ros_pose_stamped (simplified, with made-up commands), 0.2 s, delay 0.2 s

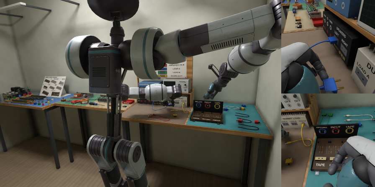R 415 -412 1045, -16 57 -80, 94 -17 -31, 10, tips 24 37 134, 26 79 135, 9 54 92. L 715 -76 872, 52 -2 -85, -4 -100 1, 14, tips 25 -34 134, 26 -80 136, 9 -56 78. Base. Camera -743 -476 1383, 88 41 -24, 41 -91 -6
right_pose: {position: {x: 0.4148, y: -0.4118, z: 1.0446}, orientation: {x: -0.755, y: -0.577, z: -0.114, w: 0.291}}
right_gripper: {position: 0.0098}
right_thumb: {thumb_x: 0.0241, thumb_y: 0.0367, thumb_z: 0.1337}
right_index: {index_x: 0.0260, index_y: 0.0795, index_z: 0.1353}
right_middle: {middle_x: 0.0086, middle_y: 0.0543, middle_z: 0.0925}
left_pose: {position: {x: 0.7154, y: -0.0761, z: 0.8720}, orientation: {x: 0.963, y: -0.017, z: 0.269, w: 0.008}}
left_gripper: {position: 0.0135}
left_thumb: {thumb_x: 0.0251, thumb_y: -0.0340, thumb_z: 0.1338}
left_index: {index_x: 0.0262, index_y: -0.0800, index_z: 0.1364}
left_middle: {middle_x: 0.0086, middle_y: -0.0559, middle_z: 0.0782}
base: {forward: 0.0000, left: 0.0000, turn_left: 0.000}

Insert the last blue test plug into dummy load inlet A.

right_pose: {position: {x: 0.4147, y: -0.4119, z: 1.0446}, orientation: {x: -0.755, y: -0.577, z: -0.114, w: 0.291}}
right_gripper: {position: 0.0100}
right_thumb: {thumb_x: 0.0249, thumb_y: 0.0360, thumb_z: 0.1335}
right_index: {index_x: 0.0256, index_y: 0.0794, index_z: 0.1352}
right_middle: {middle_x: 0.0086, middle_y: 0.0543, middle_z: 0.0926}
left_pose: {position: {x: 0.7407, y: -0.0760, z: 0.8759}, orientation: {x: 0.962, y: 0.011, z: 0.274, w: -0.003}}
left_gripper: {position: 0.0000}
left_thumb: {thumb_x: 0.0282, thumb_y: -0.0645, thumb_z: 0.1180}
left_index: {index_x: 0.0322, index_y: -0.0499, index_z: 0.1179}
left_middle: {middle_x: 0.0086, middle_y: -0.0559, middle_z: 0.0781}
